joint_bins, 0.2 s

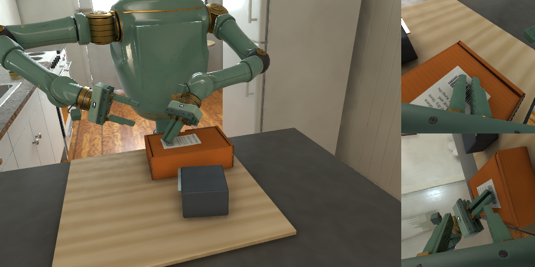R joints 87 93 -114 124 -6 22 -34, 392 -271 186, 56 77 -32, -15 -28 -95, 50. L joints 67 7 -91 90 55 -42 -146, 437 -186 101, 28 -74 -61, -94 -33 -3, 8. Torso joints 426. Base. Camera 1236 -530 509, -79 45 -42, 51 86 -3

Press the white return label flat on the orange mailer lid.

128 128 128 129 127 127 129 116 133 133 131 139 133 119 133 21 128 128 128 128
